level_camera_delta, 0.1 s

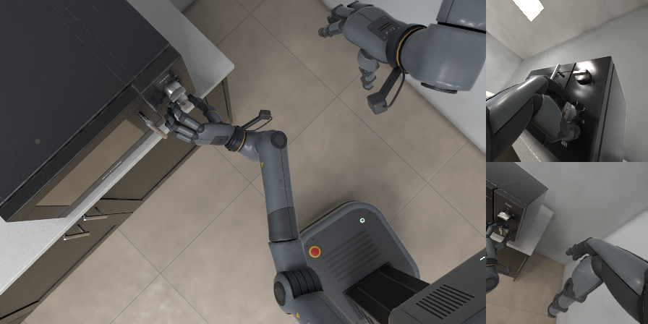R 179 670 252, 0 100 0, -54 0 84, 96, tips 17 -13 122, 29 106 124, 6 107 125, -18 107 121. L -144 932 230, -71 1 70, 51 69 51, 52, tips 17 -12 123, 27 -81 125, 6 -81 124, -16 -81 121. Camera 978, 0 99 10, 100 0 0

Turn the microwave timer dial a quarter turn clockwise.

R500500500 L499500501500500500501t500501500i500500500m500499500r500500500
